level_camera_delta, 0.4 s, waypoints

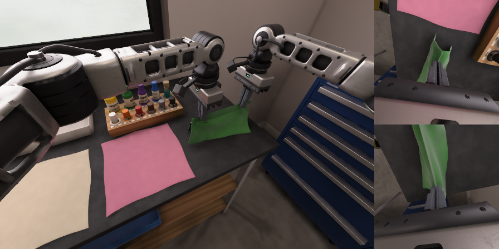R 197 332 440, -8 100 -4, -43 0 90, 2. L 52 332 372, 3 100 2, -43 0 91, 2. Base. Head -8 45. Camera 435, 0 71 71, 100 0 0

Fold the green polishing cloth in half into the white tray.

R500466502500500500501 L498466500500499500500 B500500500
